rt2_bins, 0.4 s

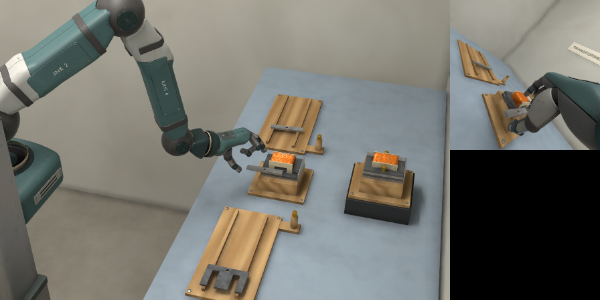R 467 -440 97, 33 -38 -86, 57 -65 50, 44, tips 15 6 124, 15 87 126, 6 43 74. Base. Camera -872 -790 1082, 78 25 -57, 30 -96 0

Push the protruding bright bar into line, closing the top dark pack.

0 148 131 125 101 103 137 139 128 128 128 128 128 128 128 128 128 128 128 128
